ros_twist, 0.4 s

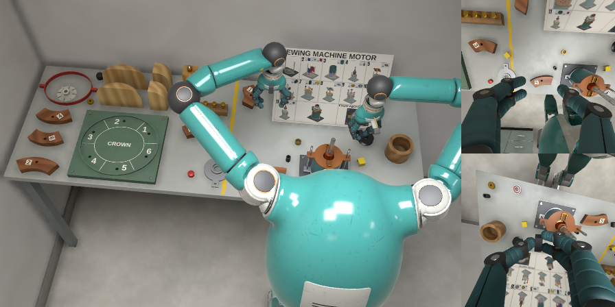R 336 -81 282, 0 1 -100, -26 97 1, 7, tips 0 -12 145, 12 13 146, -12 12 146. L 411 225 306, 1 1 -100, 1 -100 -1, 50, tips 0 40 146, 12 -27 147, -12 -26 147. Base. Camera -637 225 1668, 52 7 -85, 11 -99 -1

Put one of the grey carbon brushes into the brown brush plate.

right_twist: {linear: {x: -0.004, y: 0.055, z: 0.054}, angular: {x: -0.01, y: 0.00, z: -0.31}}
right_gripper: {position: 0.000}
right_thumb: {thumb_x: 0.000, thumb_y: 0.000, thumb_z: 0.000}
right_index: {index_x: 0.000, index_y: 0.000, index_z: 0.000}
right_middle: {middle_x: 0.000, middle_y: 0.000, middle_z: 0.000}
left_twist: {linear: {x: 0.000, y: 0.000, z: 0.000}, angular: {x: 0.00, y: 0.00, z: 0.00}}
left_gripper: {position: 0.026}
left_thumb: {thumb_x: 0.000, thumb_y: -0.029, thumb_z: 0.000}
left_index: {index_x: 0.000, index_y: 0.009, index_z: -0.001}
left_middle: {middle_x: 0.000, middle_y: 0.007, middle_z: -0.001}
cmd_vel: {linear: {x: 0.000, y: 0.000}, angular: {z: 0.000}}
